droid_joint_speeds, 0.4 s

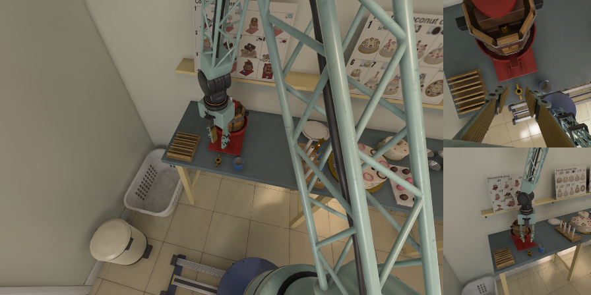R joints -34 41 120 -9 18 -113, 587 362 147, 5 -2 -100, -41 -91 0, 47. Torso joints 264. Base. Camera 52 226 844, 58 13 -81, 22 -97 0

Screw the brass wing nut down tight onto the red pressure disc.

[-0.02, 0.24, 0.10, 0.19, -0.33, -0.21, 0.73, 0.000, 0.000, 0.000, 0.000]
